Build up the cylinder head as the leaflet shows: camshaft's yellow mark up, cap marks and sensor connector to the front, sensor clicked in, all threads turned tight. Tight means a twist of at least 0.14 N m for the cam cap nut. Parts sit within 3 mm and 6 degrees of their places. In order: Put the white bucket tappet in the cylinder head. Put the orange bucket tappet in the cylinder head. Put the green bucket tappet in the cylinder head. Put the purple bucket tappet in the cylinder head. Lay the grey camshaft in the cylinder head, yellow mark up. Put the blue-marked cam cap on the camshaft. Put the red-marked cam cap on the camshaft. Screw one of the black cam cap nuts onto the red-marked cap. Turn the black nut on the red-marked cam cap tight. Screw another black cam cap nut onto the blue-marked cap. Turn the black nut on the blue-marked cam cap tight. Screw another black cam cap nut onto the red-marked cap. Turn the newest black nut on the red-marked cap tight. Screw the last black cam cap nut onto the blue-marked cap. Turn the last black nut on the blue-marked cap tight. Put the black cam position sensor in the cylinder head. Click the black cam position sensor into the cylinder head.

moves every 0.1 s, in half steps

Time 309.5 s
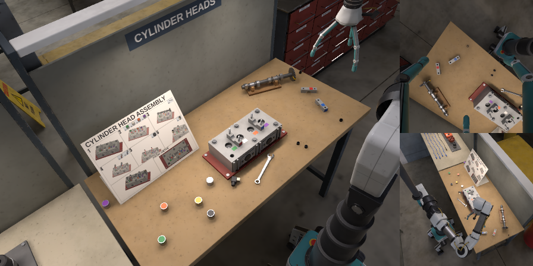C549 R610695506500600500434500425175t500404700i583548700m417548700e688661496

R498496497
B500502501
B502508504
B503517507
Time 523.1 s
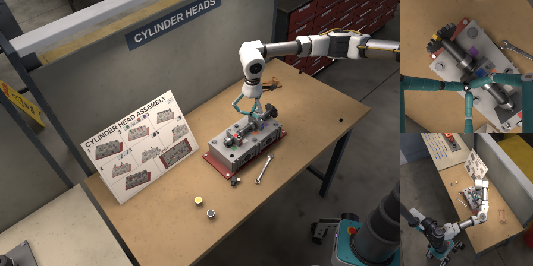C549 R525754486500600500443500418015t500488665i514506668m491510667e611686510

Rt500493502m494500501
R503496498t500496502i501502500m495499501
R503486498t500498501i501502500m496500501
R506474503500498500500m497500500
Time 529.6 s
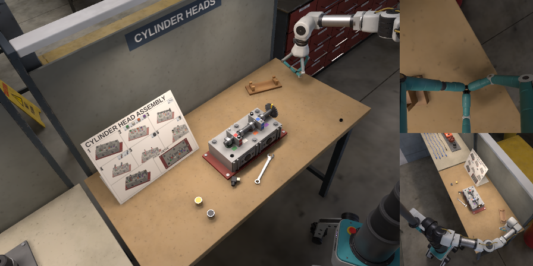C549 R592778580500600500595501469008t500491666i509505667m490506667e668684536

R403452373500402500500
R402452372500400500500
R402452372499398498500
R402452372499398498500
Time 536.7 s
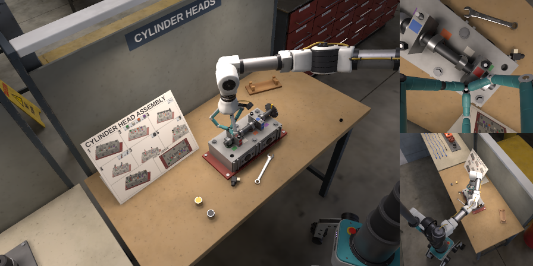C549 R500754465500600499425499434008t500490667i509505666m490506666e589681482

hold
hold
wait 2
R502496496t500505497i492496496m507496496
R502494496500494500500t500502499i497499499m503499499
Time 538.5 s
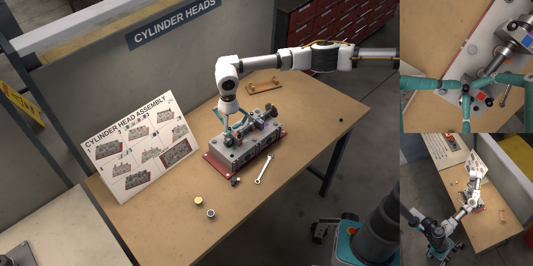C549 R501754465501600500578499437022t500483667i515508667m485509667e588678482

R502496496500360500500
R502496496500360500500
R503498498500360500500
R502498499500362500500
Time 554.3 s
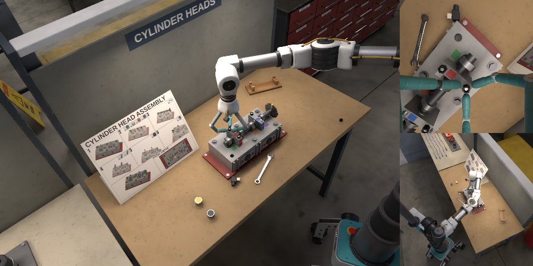C549 R500754465499600500416499555022t500483667i515509668m485508668e588676483

R502498496500452500500
hold
hold
hold
Rt500502501i497498500m503499500
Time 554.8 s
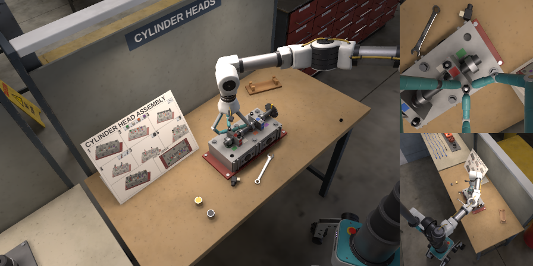C549 R500754465499600500410500544022t500483667i515509668m485508668e589676483

R503498498500502500500t500504501i495497500m505498500
R503498498500504500500t500505500m505498500
R502498499500508500500t500505500i495497500m504497500
R501496497500518500500t500505500i495497500m500499500
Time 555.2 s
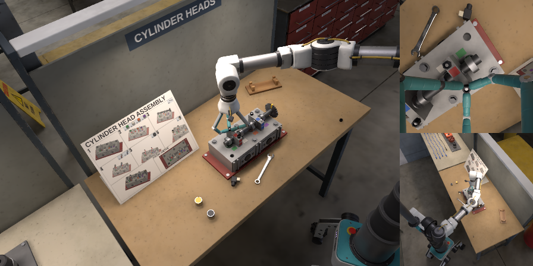C549 R500754465500600500411500546011t500488668i510506668m490507668e589676483

R502496496502534499500t500502500i499500500
R502498496502570499500t500503497i496498497m505497497
R502498499500604500500t500506495i493496494m510494494
R501498497500628500500i492496495
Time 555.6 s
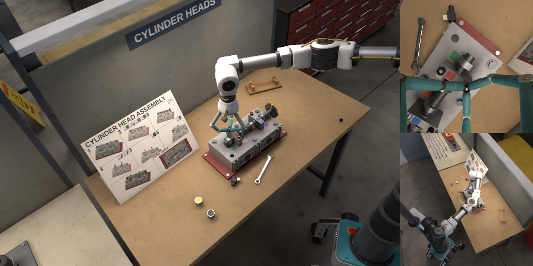C549 R500754465500600500433500574009t500490667i509505668m490506667e588676483

R502496496501638502500i491496495
R502496496501640502500t500507496i490495494m510495494
R502496496501640502500m511494494
R502496496500640500500i489494493
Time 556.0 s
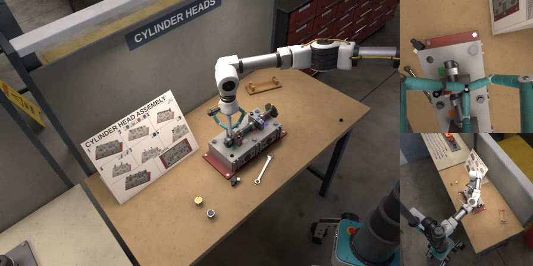C549 R500754465500600500510500599008t500490666i509505668m490505667e588677483

R502496496500642500500m511495494
R502496496500642500500
R502496496500640500500
R502496496500640500500
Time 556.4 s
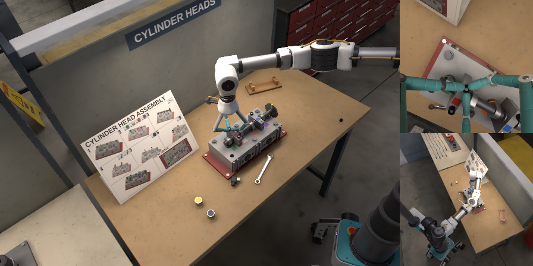C549 R500754466501600500581500558008t500490666i509505668m490505667e588677482

R502496496501640502500
R502496496503640501500
R502496496502640499500e499510489
R502496495500642500500
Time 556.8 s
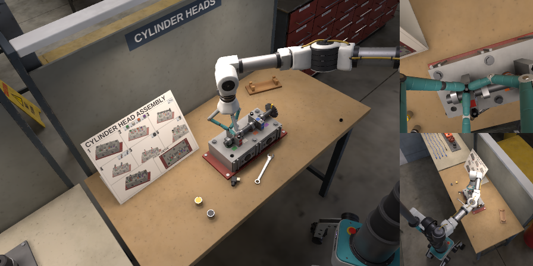C549 R500754466500600500597500478008t500490666i509505668m490505667e588678482

R502496495500642500500
R502496495500640500500
R502496495502640499500
R502496495502640499500
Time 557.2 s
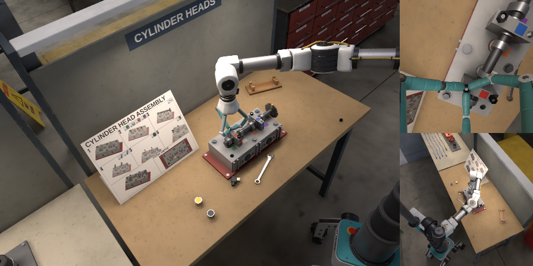C549 R500754466500600499547499412008t500490667i509505668m490505667e588679482

R502496495503642501500
R502496495501640502500
R502496496500640500500m511496494
R502496496500640500500
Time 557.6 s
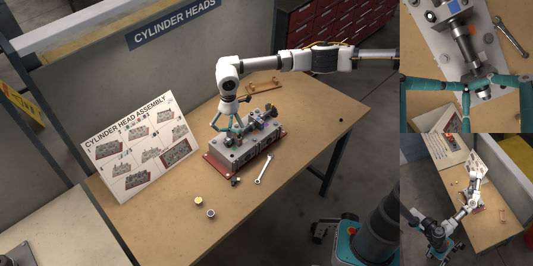C549 R500754466500600499465499406008t500490667i509505667m490505667e589680482

R502496496500634500500
R502496495502594499500
R502496496500548500500
R502496496500516500500
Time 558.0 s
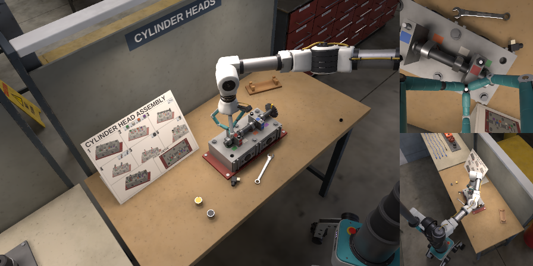C549 R500754465500600500418500443008t500490667i509505667m490505667e589681482

hold
hold
R501492497502498499500t500505497i492496495m509497495
R501488497502494499500t500502499i497499498m503499498
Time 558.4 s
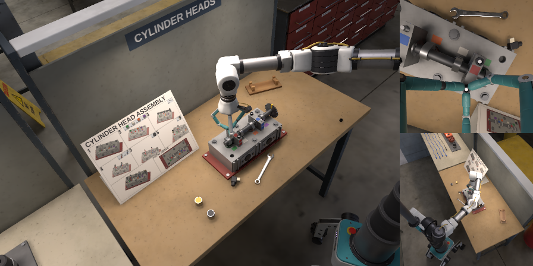C549 R500754465500600500417500444009t500490667i509505668m490505667e589681482

R502488496500480500500t500499500i501500500m499500500
R502490496500458500500t500499500i501501500m499501500
R502494496500424500500t500499499i502501500m498501500
R501498497500392500500t500498500i502501500m498501500
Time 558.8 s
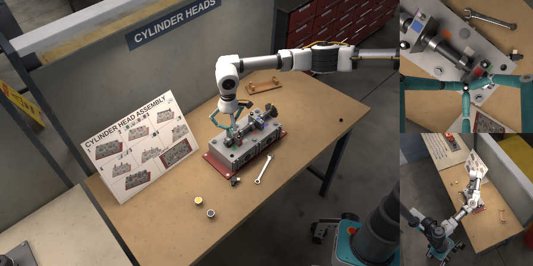C549 R500753465500600499438500422013t500488667i511506668m488506668e589680482

R501500497500372500500t500495500i505503500m496502500
R502498499500364500500t500495501m497502500
R503498498500360500500
R503498498501360502500
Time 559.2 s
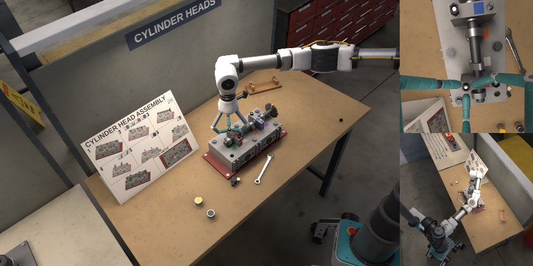C549 R500753465501600499515499401022t500482667i515509668m485508668e588678482

R502498496501360502500
R501496497500360500500
R501496497500360500500
R501496497500360500500
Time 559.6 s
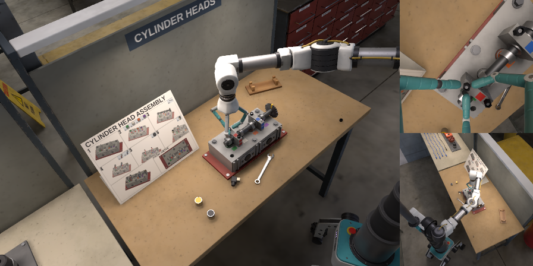C549 R500753465501600500584499445022t500482667i515509668m485508668e588677482

R502498496500360500500
R503498498500360500500
R503498498500360500500
R502498496500360500500e500504496
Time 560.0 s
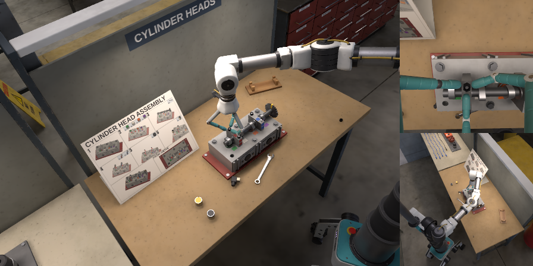C549 R500753465501600500596499526022t500482667i515509668m485508668e588676482

R502498496500360500500
R502498496500362500500
R501498497500362500500
R502496499500360500500
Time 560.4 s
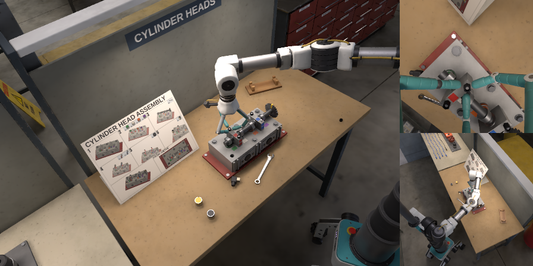C549 R500753465500600501545499589022t500482667i515509668m485508668e588677482

R502498499500360500500
R503496498498360501500
R503496498500360500500
R502496499500360500500
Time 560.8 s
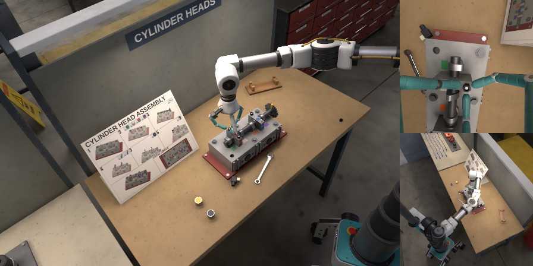C549 R500753466500600501463499593022t500482667i515509668m485508668e588676483

R501498497500360500500
R500498496500368500500
R502498496500408500500
R502496496500452500500
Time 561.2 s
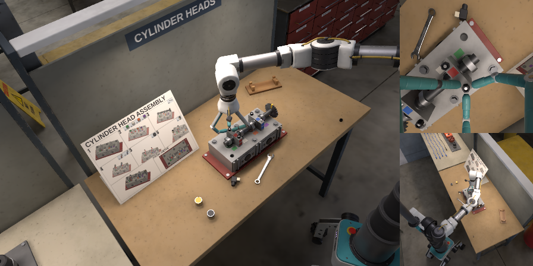C549 R500753465500600500412499548022t500482667i515509668m485508668e588675483

hold
hold
hold
R503498498500502500500t500503500i497498500m503499500
Rt500505500i495497500m505498500
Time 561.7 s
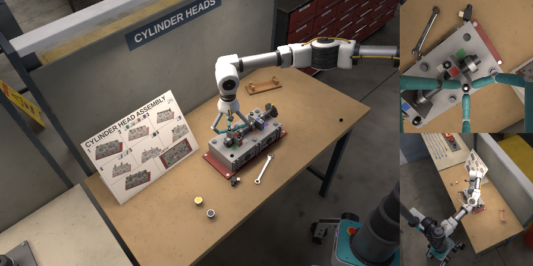C549 R500753465500600500410500544021t500483667i515508668m486508668e588675483

R503498498500504500500t500505500m504497500
R501498497500506500500t500505500i495497500m504497500
R501498497500518500500t500505500i495497500m504497500
R502498496500534500500t500501500i499500500m501500500
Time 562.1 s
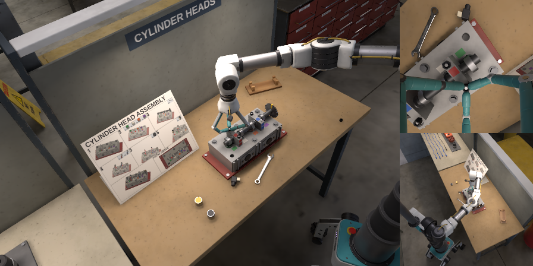C549 R500753465500600500413500548009t500489668i509505668m490506668e588675483

R502498496500572500500t500508494i491495493m510494493
R502500496500608500500t500516488i481490485m519489485
R502498496500632500500t500520485i474486479m526484479
R502498496502642499500t500517488m526485480
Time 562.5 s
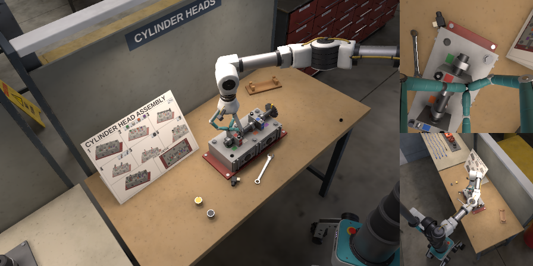C549 R500753465500600500451500587007t500493665i509506667m490506667e588676483

R502498496502644499500i475485481
R502498496500646500500e498510492
R502498496501644502500
R502498496501644502500
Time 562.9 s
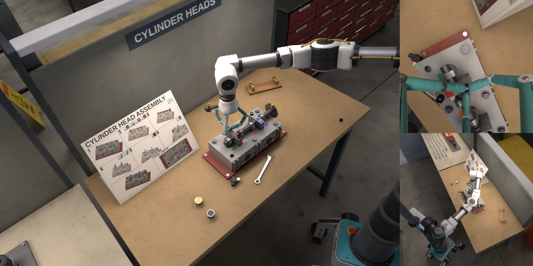C549 R500753466500600500535500594007t500492665i509505667m490506667e588677482

R502498496502644499500
R502498495500646500500
R502498495500646500500
R502498495501646502500t500516489m527486479
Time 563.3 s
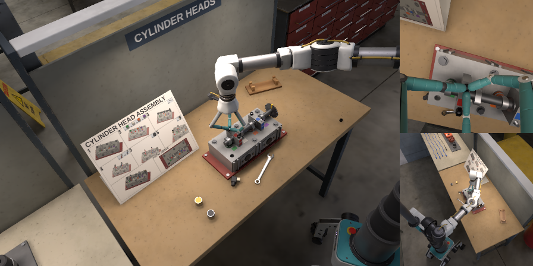C549 R500753466500600500595500533007t500492665i509506667m490506667e588677482

R502498495502644499500
R502498495502644499500
R502498495500644500500
R502498495501646502500
